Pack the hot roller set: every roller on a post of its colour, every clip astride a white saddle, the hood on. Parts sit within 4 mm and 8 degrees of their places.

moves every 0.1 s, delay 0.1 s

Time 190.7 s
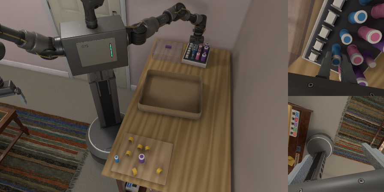C549 R352683394500600500404500471110e317609447 L610775621500600500600500490020e557675597

L498506499
L498501500
hold
hold
hold
L498501500500500500516
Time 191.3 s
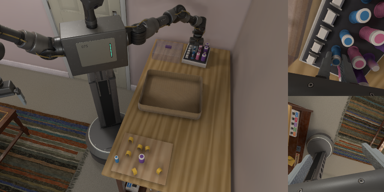C549 R352683393500600500404500471110e317609447 L610777621500600500600500490020e557678596

hold
hold
hold
hold
L498499499
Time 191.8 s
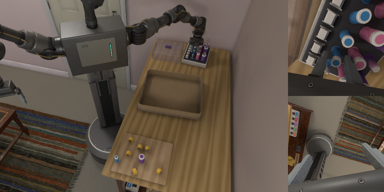C549 R352683394500600500404500471110e317609447 L610778621500600500600500490036e557679596

L498495499
L498489499
L498483498
L497479494500502500500
L495481483501506500500
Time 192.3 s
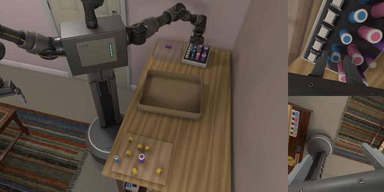C549 R352683394500600500404500471110e317609447 L610773621500600501600500490036e557676597

L493486467501512500500
L491492453502516499500
L491496445503518499500
L490499442503519499500
L490500441503519499500
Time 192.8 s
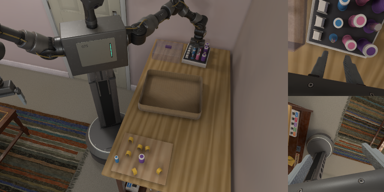C549 R352683394500600500404500471110e317609447 L607768601502600505594500467036e553665600

L490500442502519499500e508498492
L490500441502519499500
L489500442502519498500
L488500443502519498500
L488500442502519498500
